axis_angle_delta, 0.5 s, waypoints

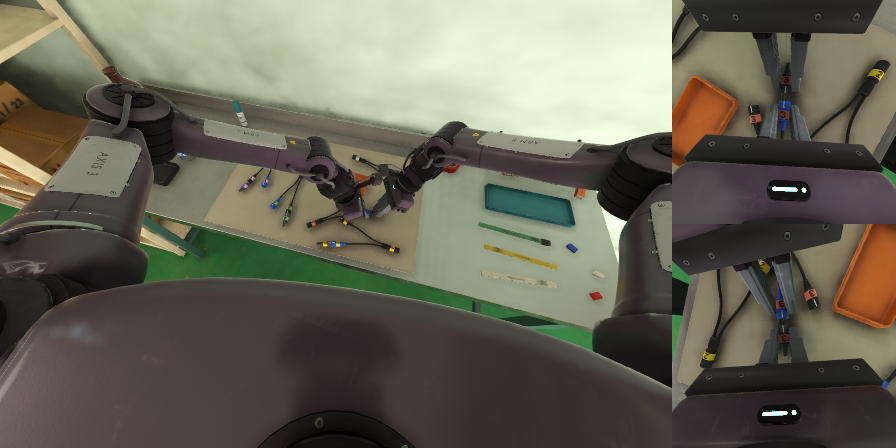R 489 -68 22, -18 42 -89, 97 25 -8, 15. L 477 -24 22, 18 -42 -89, -96 -26 -8, 16. Base. Camera 120 9 627, 45 7 -89, 15 -99 0

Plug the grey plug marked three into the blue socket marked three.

right position: -0.2 0.6 0.0; rotation: 0.91 -0.18 0.36 0.1; gripper: 0.0
left position: 0.0 -0.1 0.0; rotation: 0.09 -1.00 -0.02 0.4; gripper: 0.0
base: 0.0 0.0 0.0
